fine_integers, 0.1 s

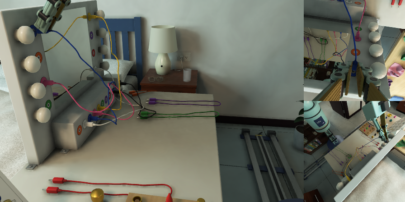R 988 227 403, 65 -1 -76, 1 100 -1, 12. Camera 585 869 479, 17 -90 -41, -98 -17 -2
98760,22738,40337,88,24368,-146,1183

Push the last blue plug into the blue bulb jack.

99291,22726,40365,80,24350,-144,6
